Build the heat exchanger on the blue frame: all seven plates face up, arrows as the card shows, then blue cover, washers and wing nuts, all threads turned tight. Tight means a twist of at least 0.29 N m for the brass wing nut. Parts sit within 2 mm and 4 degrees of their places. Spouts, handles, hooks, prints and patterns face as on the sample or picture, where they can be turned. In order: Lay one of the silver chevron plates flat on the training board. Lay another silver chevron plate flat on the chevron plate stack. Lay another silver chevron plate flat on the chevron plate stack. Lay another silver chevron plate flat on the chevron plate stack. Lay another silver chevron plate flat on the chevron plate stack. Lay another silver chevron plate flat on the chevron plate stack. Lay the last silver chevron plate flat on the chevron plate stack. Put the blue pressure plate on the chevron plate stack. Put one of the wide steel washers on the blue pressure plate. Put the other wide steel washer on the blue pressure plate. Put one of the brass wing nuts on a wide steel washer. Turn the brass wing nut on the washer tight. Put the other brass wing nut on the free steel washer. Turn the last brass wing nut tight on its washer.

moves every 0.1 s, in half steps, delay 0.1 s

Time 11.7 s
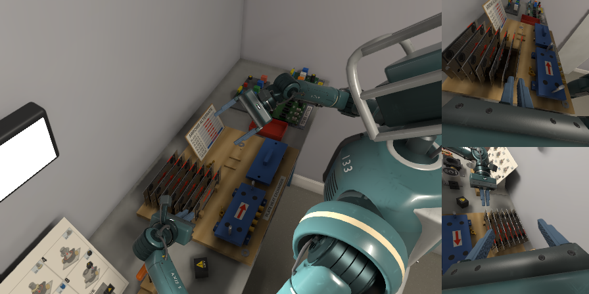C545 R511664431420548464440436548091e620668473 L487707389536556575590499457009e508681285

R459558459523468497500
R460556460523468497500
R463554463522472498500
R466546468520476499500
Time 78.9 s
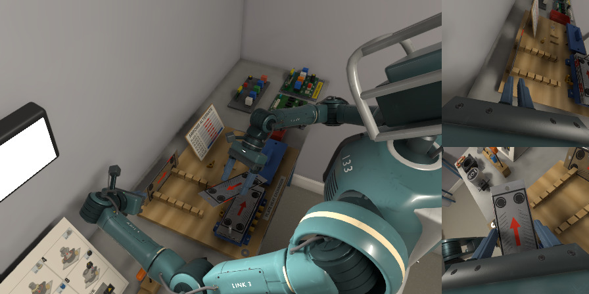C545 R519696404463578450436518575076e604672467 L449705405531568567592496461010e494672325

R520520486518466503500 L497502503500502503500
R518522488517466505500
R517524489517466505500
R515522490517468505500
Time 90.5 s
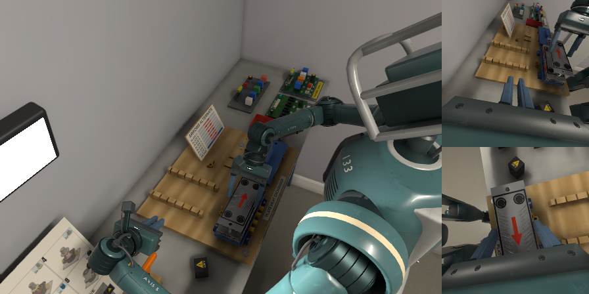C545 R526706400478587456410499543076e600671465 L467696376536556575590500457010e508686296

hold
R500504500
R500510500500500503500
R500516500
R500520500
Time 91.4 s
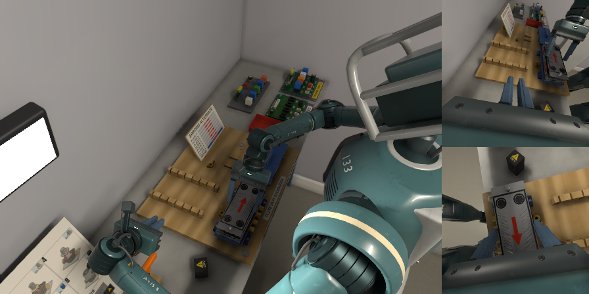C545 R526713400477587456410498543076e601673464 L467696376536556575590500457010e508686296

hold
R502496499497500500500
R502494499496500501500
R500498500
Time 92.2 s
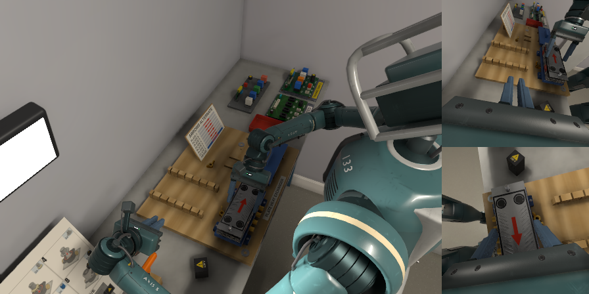C545 R526713400477586455410499543076e602674464 L467696376536556575590500457010e508686296

hold
R500506500
R500512500
hold
R500502500498500501515
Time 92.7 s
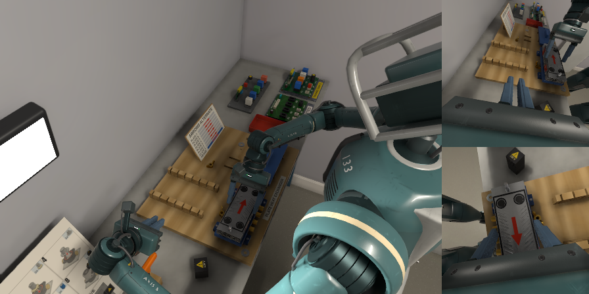C545 R526715400477586455410499543076e602674464 L467696376536556575590500457010e508686296

hold
hold
hold
R500496500
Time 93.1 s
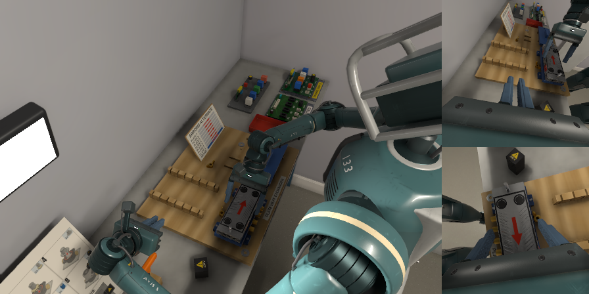C545 R526715400477586454410499543091e603675464 L467696376536556575590500457010e508686296

R500470500
R503448507500500500460
R519456539494500502460
R536474573487500506460
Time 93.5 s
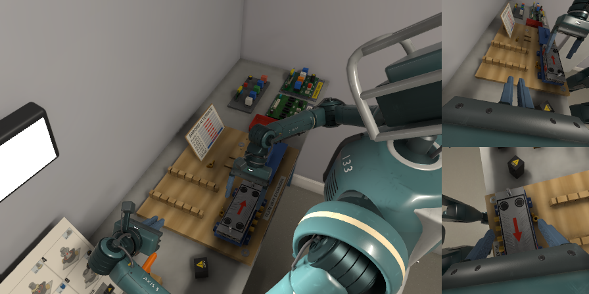C545 R527708401477585454410498543087e602672465 L467696376536556575590500457010e508686296

R546484594482500507460e603490535
R547486599481500508460
R545488597481500508500
R545490597484500508500
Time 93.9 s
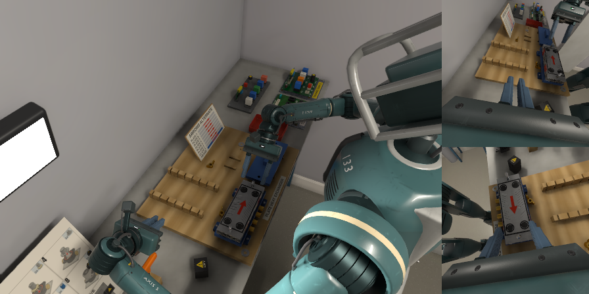C545 R536704421472577443410499543051e621669472 L467696376536556575590500457010e508686296

R547498596484500508500
R546508594482500507500
R544516593482498507500
R543524591484498508500
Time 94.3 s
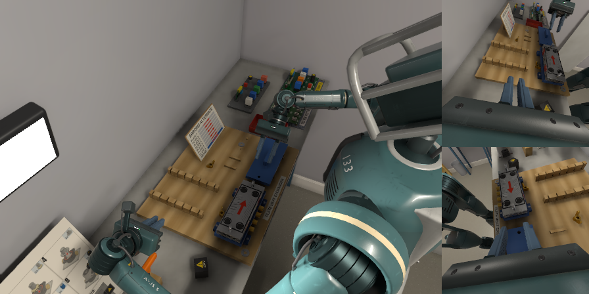C545 R546704442467567434410499543033e638665475 L467696376536556575590500457010e508686296

R543532588485500507500
R539536579487500506500
R523524548
R507508515498500501500
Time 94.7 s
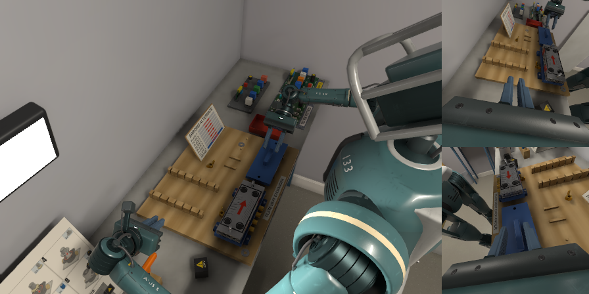C545 R555711460464558427410499543033e644665474 L467696376536556575590500457010e508686296

hold
hold
hold
hold
R500502500
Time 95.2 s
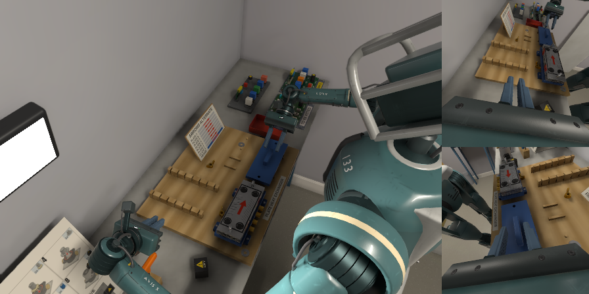C545 R555711460464558427410499543033e644665473 L467696376536556575590500457010e508686296

hold
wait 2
R495524494
R490544488
R489542483497500500500
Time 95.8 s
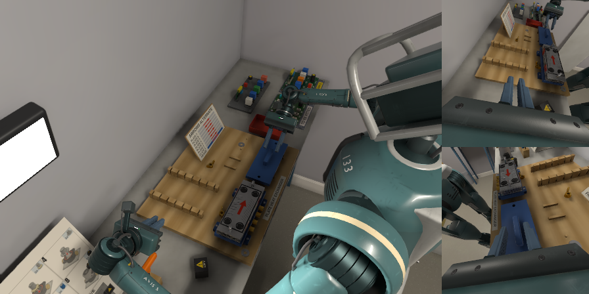C545 R555713460464558427410499543033e643666473 L467696376536556575590500457010e508686296

R491528482
hold
hold
R500500500
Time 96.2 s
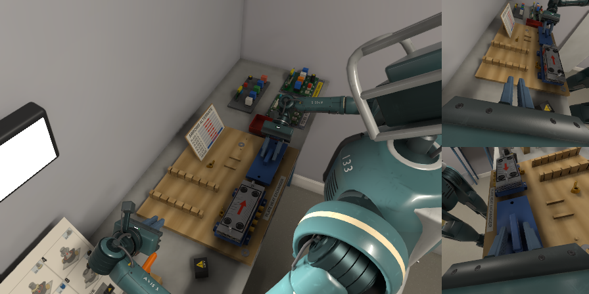C545 R553720457464557426410500543033e641669471 L467696376536556575590500457010e508686296

R500500500500500500466
hold
hold
hold
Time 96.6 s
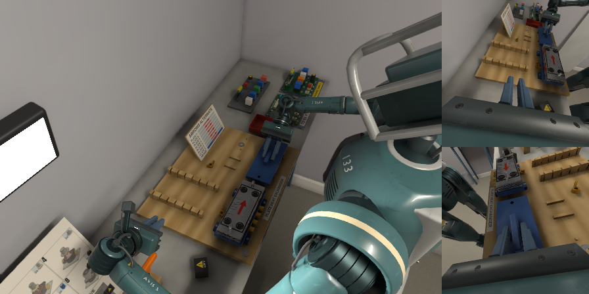C545 R553720457464557426410500543019e641669471 L467696376536556575590500457010e508686296

hold
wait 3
R500490500
R499474498
R491444489
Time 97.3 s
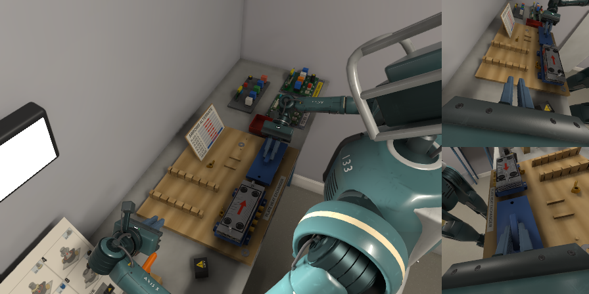C545 R553719457465558426410500543015e641669472 L467696376536556575590500457010e508686296

R487422477
R481414464
R474420449
R467438431
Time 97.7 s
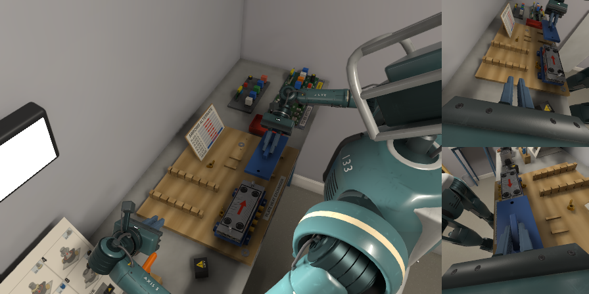C545 R550704451465558427410500543015e643665474 L467696376536556575590500457010e508686296

R460460416
R456476407
R453484401
R454490399
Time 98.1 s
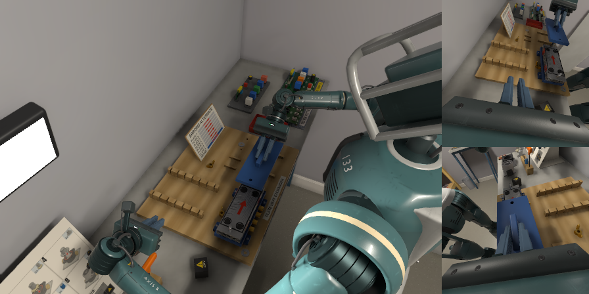C545 R541697432465558426410500543015e637666474 L467696376536556575590500457010e508686296

R452494397
R451500398
R455504403
R463506419500500500500
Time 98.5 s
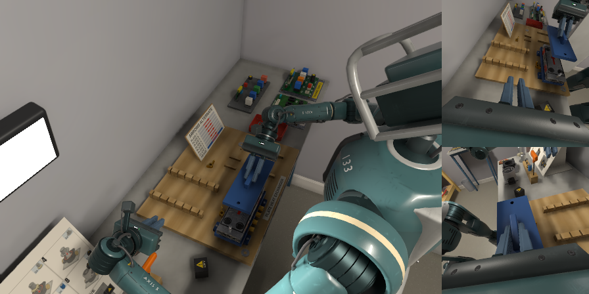C545 R530697410465558426410500543015e624673471 L467696376536556575590500457010e508686296

R472508440e456514484
R485512469e477508490
R495514491e495506494
R500506503e503502497
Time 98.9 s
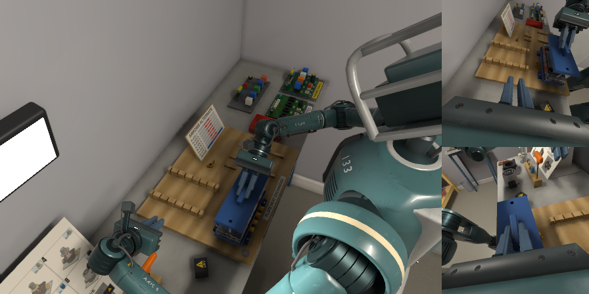C545 R525700399465558427410500543015e615676467 L467696376536556575590500457010e508686296

Re503500500
R501496502
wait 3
R501496502498500501500
R503494500
hold
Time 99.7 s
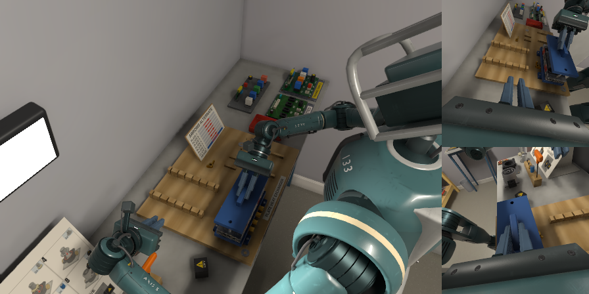C545 R525701399465558426410500543015e615677466 L467696376536556575590500457010e508686296

hold
R500496500
hold
R500500500
R502504499498500501500
R503512497497500503500
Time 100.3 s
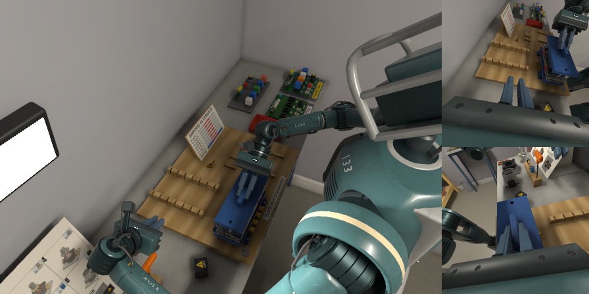C545 R525701399465558426410500543015e615677466 L467696376536556575590500457010e508686296

R503516500
R501520502
R500520500
R502514499
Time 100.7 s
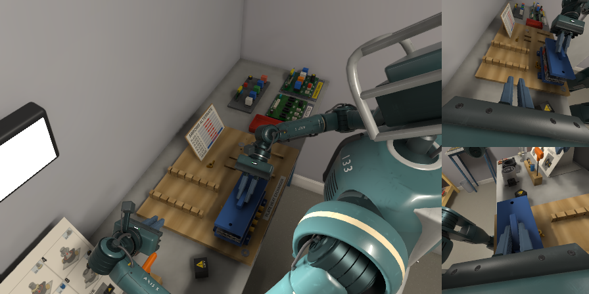C545 R526705399464557426410499543015e616679465 L467696376536556575590500457010e508686296

hold
hold
R501496502
hold
R501500502
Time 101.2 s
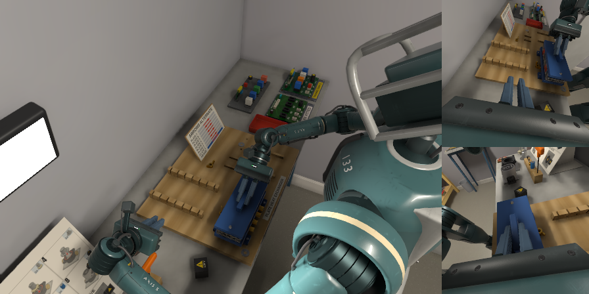C545 R526708399464557426410499543015e617679465 L467696376536556575590500457010e508686296

R501508502
R502510499
hold
R502502499500500500518
